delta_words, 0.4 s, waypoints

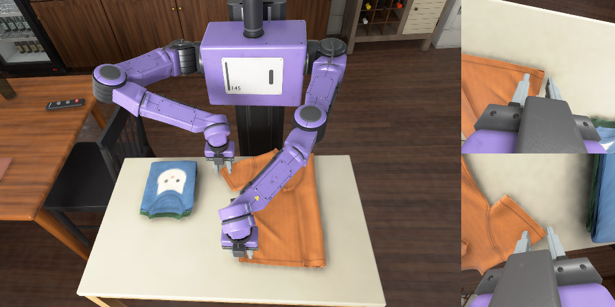R -106 867 666, 0 100 0, -100 0 9, 36. L -45 858 351, 0 100 0, -100 0 9, 36. Base. Camera 894, -7 76 64, 100 9 0

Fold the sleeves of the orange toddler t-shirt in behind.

R left 1 down 14 near 1 tipright 2 L right 2 down 23 near 2 tipright 2
